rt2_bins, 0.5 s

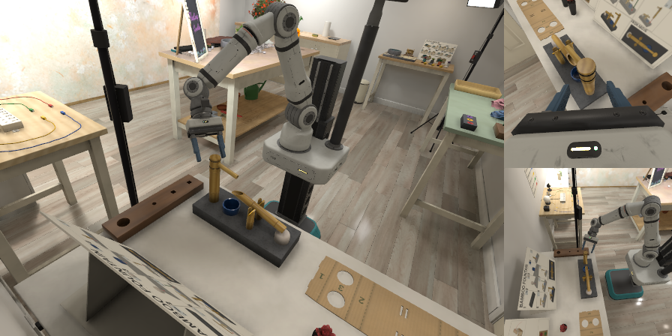R 581 -54 192, 34 63 -70, 88 -48 0, 70. Base. Camera 1109 433 647, -70 -44 -56, -58 81 10

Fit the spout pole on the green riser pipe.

0 116 105 162 128 128 128 93 128 128 128
